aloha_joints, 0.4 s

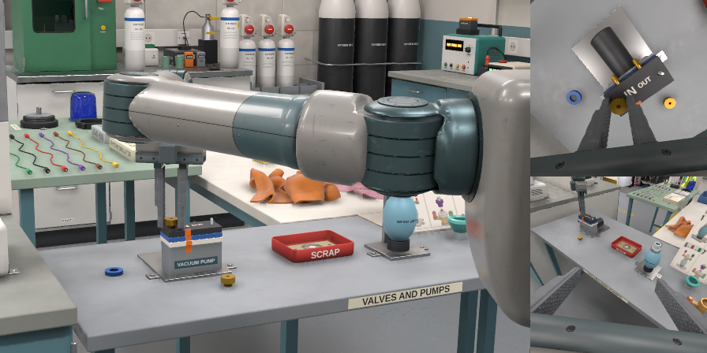R joints 46 28 -19 137 -111 91 15, 535 -60 275, 44 74 -51, 85 -53 -3, 128. L joints 94 62 -96 70 -87 88 4, 642 588 110, 0 0 -100, -7 -100 0, 27. Torso joints 655. Base. Camera -1016 413 568, 98 0 -22, 0 -100 2
[1.639, 1.077, -1.682, 1.221, -1.527, 1.533, 0.071, 0.21, 0.803, 0.481, -0.329, 2.394, -1.936, 1.585, 0.265, 1.00, 0.655, 0.000, 0.000, 0.000]

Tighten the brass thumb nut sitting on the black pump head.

[1.628, 1.076, -1.662, 1.218, -1.536, 1.539, -0.950, 0.00, 0.803, 0.481, -0.329, 2.394, -1.935, 1.584, 0.265, 1.00, 0.655, 0.000, 0.000, 0.000]
